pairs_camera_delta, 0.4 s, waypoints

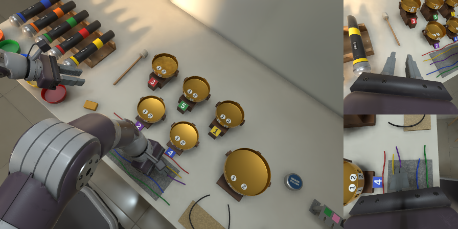R -29 187 714, 43 61 66, -50 78 -39, 1. L -312 -125 723, 65 4 76, 36 87 -34, 30. Camera 749, 10 -40 -91

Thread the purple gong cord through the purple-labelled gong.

R: position x=+0 y=-2 z=+1 rotation rx=+0.4 ry=-0.6 rz=-0.6 grip=-1 | L: position x=+1 y=+0 z=+0 rotation rx=+0.0 ry=-0.1 rz=+0.0
